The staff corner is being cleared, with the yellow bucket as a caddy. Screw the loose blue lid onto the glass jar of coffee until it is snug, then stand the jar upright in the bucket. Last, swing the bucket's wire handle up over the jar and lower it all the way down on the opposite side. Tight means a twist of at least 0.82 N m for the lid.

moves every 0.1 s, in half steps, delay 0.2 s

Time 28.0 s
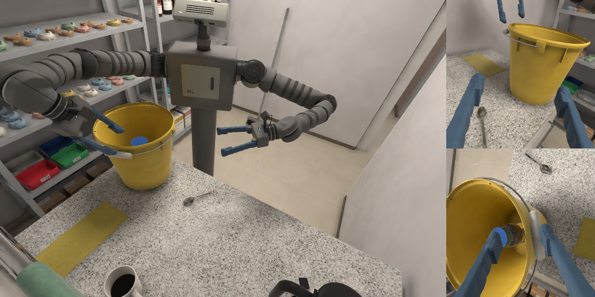C541 R422614383544583535489544411058e385577441 L503628409402517486486500599108e625623477

hold
hold
hold
R500516502
R501532506
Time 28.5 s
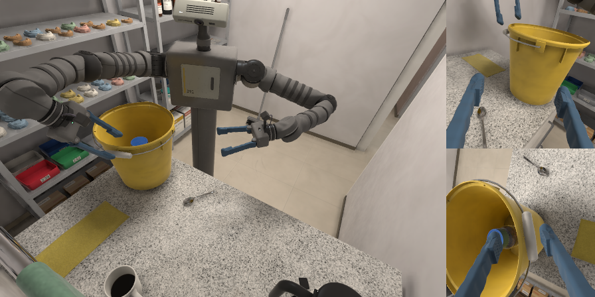C541 R422614381545582535489544411058e386578440 L503628409402517486486500599108e625623477

R501552515
R501560521
R502552529
R503536531
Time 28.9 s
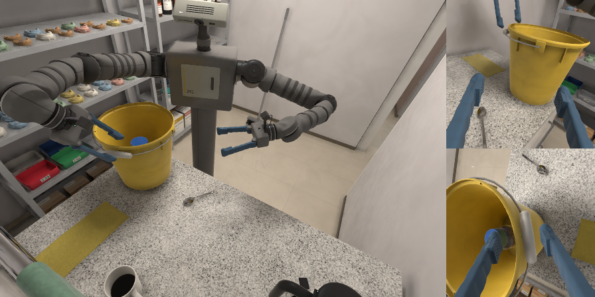C541 R422620383545582535489544411058e380582442 L503628409402517487486500599108e625623477

R502510525
R503488515
R501468506
R502452502500500502500
